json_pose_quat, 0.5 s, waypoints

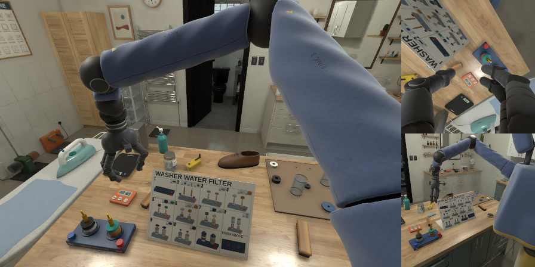R 700 103 329, 1 1 -100, -36 93 1, 55, tips 0 -40 177, 15 38 178, -15 38 178. Base. Camera 145 -25 787, 83 -22 -51, -25 -97 0
{"arm": {"position": [0.700, 0.103, 0.329], "rotation": [0.005, -0.181, 0.983, 0.005], "gripper": 0.055, "thumb": [0.000, -0.040, 0.177], "index": [0.015, 0.038, 0.178], "middle": [-0.015, 0.038, 0.178]}, "base": [0.000, 0.000, 0.000]}

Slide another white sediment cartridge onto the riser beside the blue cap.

{"arm": {"position": [0.737, -0.041, 0.349], "rotation": [0.002, -0.227, 0.974, 0.002], "gripper": 0.056}}
